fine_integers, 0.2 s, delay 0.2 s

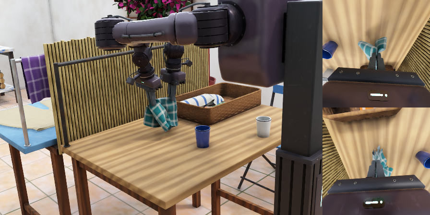R 530 -56 152, 10 4 -99, -100 0 -10, 3. L 531 53 156, 10 -26 -96, 100 0 10, 3. Camera -588 998 583, 72 -63 -29, -67 -74 -5
52990,-5640,15159,-21546,21503,-662,299,53116,5310,15649,20487,20298,-1626,313

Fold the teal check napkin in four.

53591,-7758,18958,-21261,21191,-1470,0,53649,3202,19528,20266,19809,-988,474
